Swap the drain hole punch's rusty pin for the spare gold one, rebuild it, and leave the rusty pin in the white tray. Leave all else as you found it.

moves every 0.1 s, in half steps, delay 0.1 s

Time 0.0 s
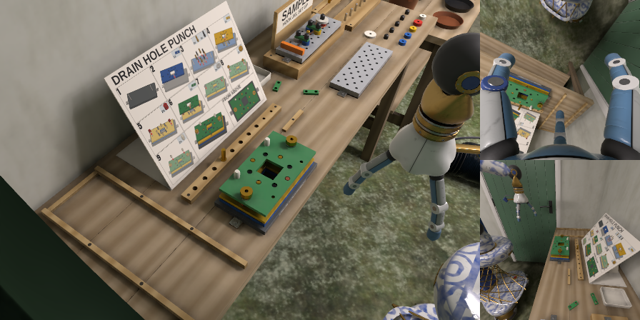C548 R569634352500600500440500420142t500418647i571541647m429541647e648562333

hold
B502501500
B509503501
B517505501
B524507501
B531509502
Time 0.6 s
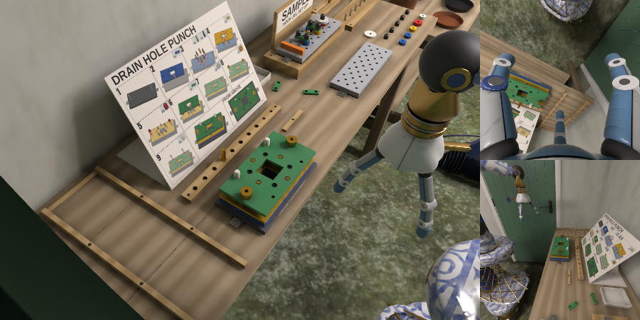C548 R564634353500600500440500420142t500418647i571541647m429541647e644562334

B537511502
B541513502
B543514503
B544513503
B544513503
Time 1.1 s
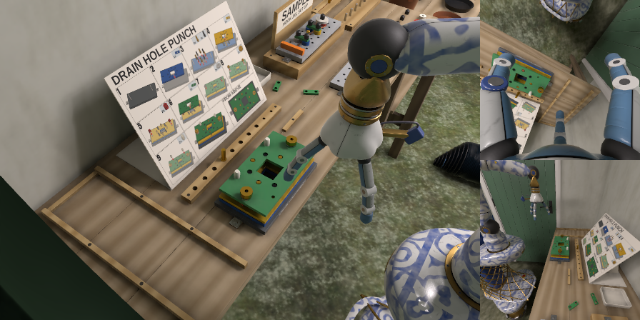C548 R542634360500600500441500419142t500418647i571541647m429541647e624562341

B541512502
B536511502
B531510502
B525508501
B517505501
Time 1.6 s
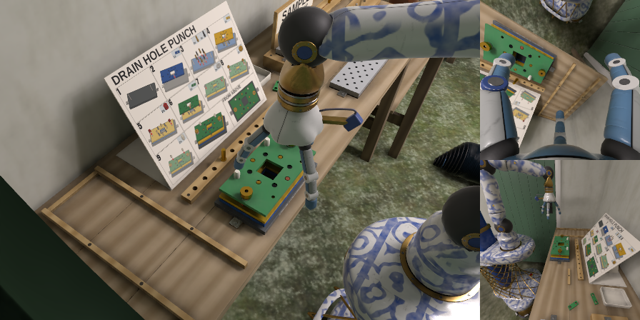C548 R522634366500600500442500419142t500418647i571541647m429541647e603562349

B508502501
hold
hold
hold
R494510511500506500500t500501500i499500500m501500500
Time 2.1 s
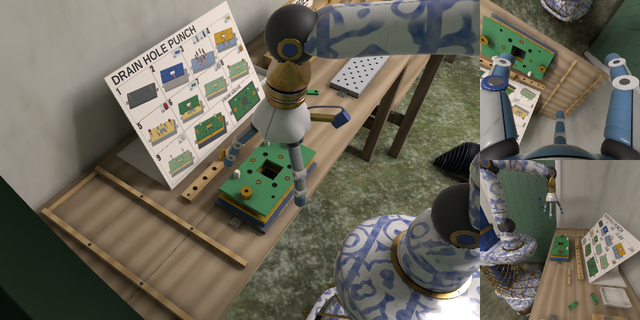C548 R519634367500600500442500419142t500418647i571541647m429541647e598562350

R488524527500512500500t500507500i494497500m506497500
R478540545500520500500t500512500i490494500m510494500
R471552558500528500500t500511500i490494500m510494500
R468560567500532500500t500509499i491495499m509495499
R465564570501532501500t500506500i491495500m509495500
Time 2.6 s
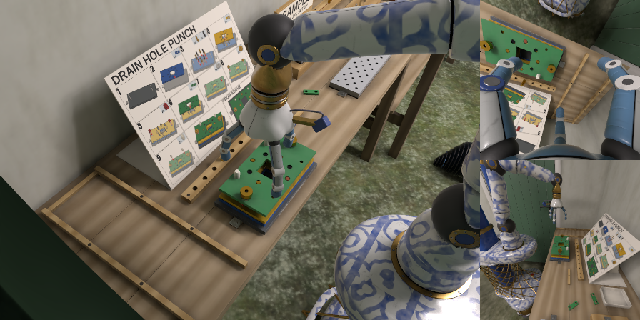C548 R514644378501600499428500430124t500430647i560535647m440535647e591563354

R465564572501532501500t500505500i491494500m509494500
R465564570501532501500t500505500i491495500m509495500
R471558561501528501500t500507500i496498500m504498500
R476550550501522501500t500508500i497498500m503498500
R486538531503514503500t500501501i493496500m507496500
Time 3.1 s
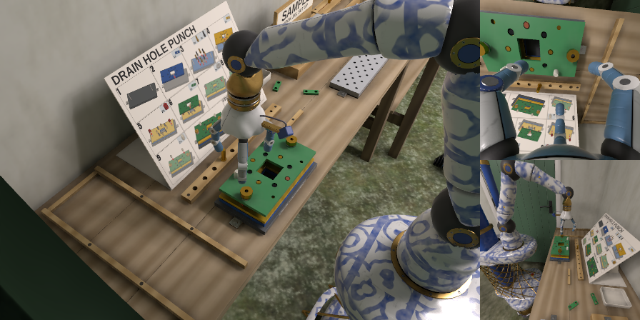C548 R505661396501600499412501453101t500439647i549529647m451529647e575568364

R494528514503508503500t500517500i473484496m527484496
R499516504501504501500t500501500i500500499m500500499
R499510501t500501499i506503500m494503500
R500506500i514508501m486508501
hold
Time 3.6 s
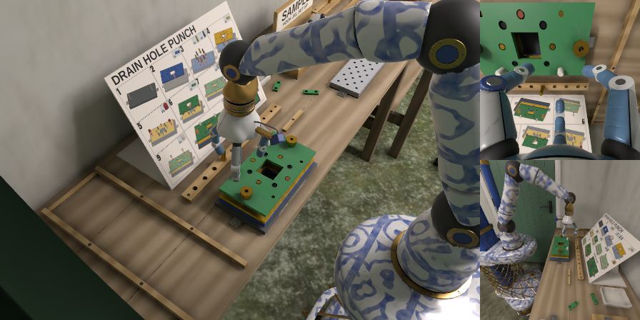C548 R503667399500600500409500459088t500445647i544525647m456525647e570570367

hold
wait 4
R500500500t500506500i495497500m505497500
R500502500t500512500i490494500m510494500
R499506499t500512500i489494500m511494500
R499508499t500512500i489494500m511494500
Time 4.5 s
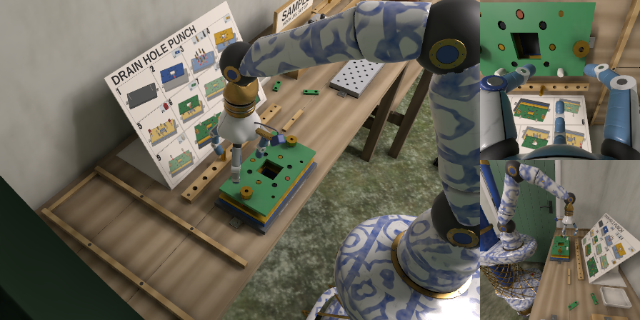C548 R503667399500600500409500459080t500452647i542524647m458524647e570570367

R500508500t500512500i490494500m510494500
R500508500t500512500i490494500m510494500
R499512501t500512500i490494500m510494500
R497514500t500512500i490494500m511494500
R499514499t500511500i490494500m510494500
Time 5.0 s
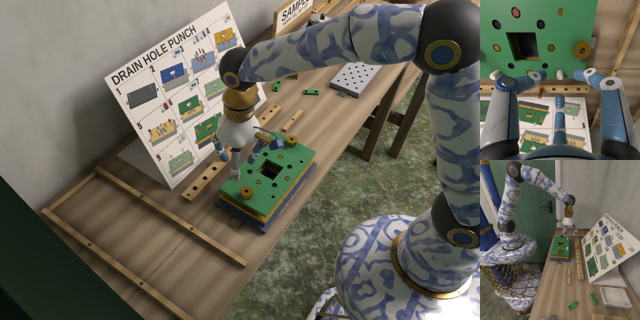C548 R503670399500600500409500458046t500470647i527516647m473516647e569571368

R501514499t500511496i486492494m514492494
R500514500t500502500i499499500m501499500
R500512500t500504499i495497498m505497498
R500510500t500517492i481489489m519489489
R500508500t500499501i501501502m499501502
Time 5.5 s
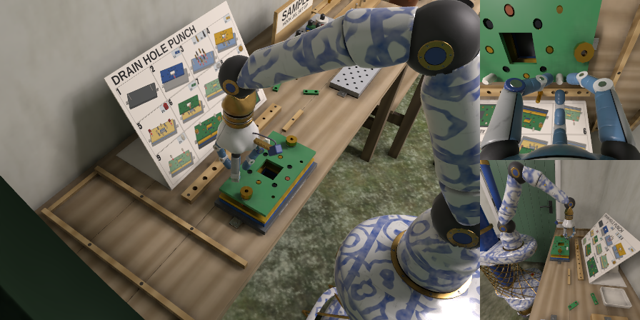C548 R503674399500600500409500458023t500480646i517510645m483510645e567572368

R500506500t500505498i493496497m507496497
R500504500t500488506i512507507m488507507
R500504500i507504503
R500506500t500493503
hold
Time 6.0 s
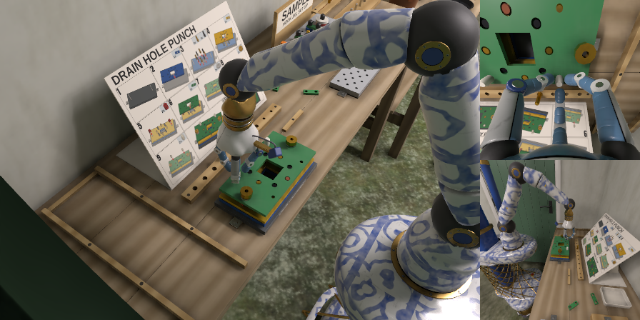C548 R503676399500600500409500458023t500479647i516509646m483510646e567572369

R500504500m499501500
R501504501
hold
R500502500
hold
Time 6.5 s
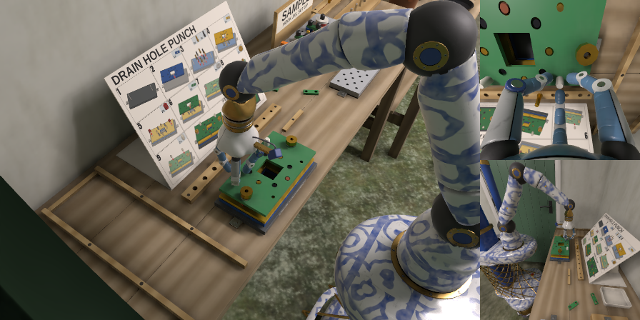C548 R503677399500600500409500459027t500478647i518510646m481511647e566572369

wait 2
Rt500506499i496498500m505497500
Ri491495500m509495500
Rt500506500m506496500
Rt500504500i496498500m505497500
Rt500504500i497499500m503498500
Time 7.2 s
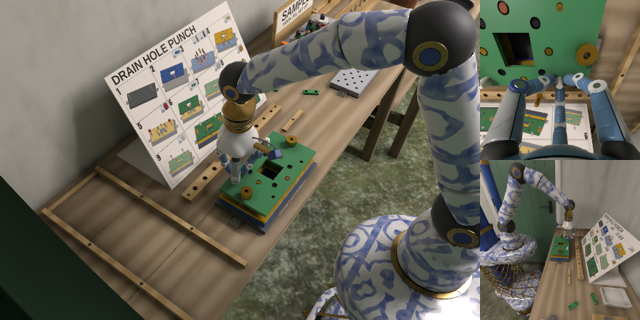C548 R503677399500600500409500458014t500484646i512507647m487507647e566573369

Rt500501499i498499499m502499499
Rt500504498i493496496m506496496
Rt500507497i490493494m510494494
R500492500500502500500t500507496i490494494m510494494
R500480500500504500500
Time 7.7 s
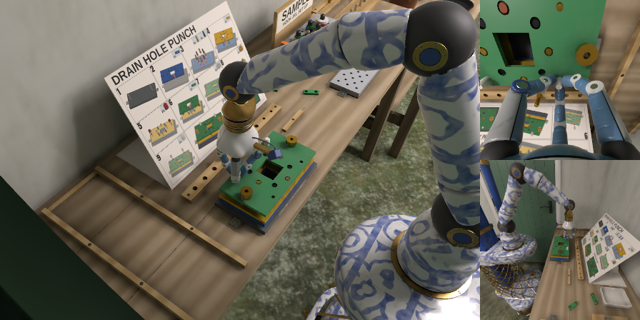C548 R503677399500600500409500458010t500485646i510506646m489506646e566573369

R506470514500508500500
R513468538500512500500t500507497i491495495
R523476565500516500500
R531488586500518500500
R536498597500520500500
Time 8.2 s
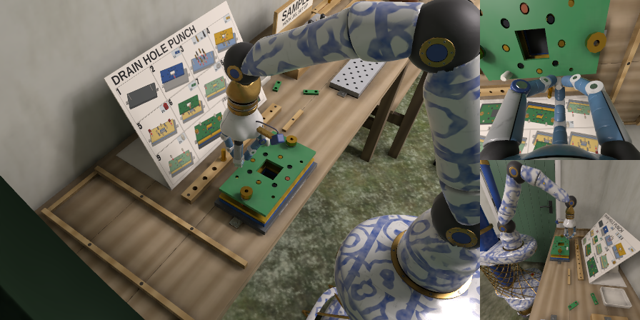C548 R506670407500600500406500467009t500486646i510505646m489506646e569572370

R535500601500520500500
R535500601500518500500i491494495m510495495
R538500601500520500500t500508496i490494494m511494494
R536500600503520500500i489494494
R536500603503518500500t500509496i488493493m512494493
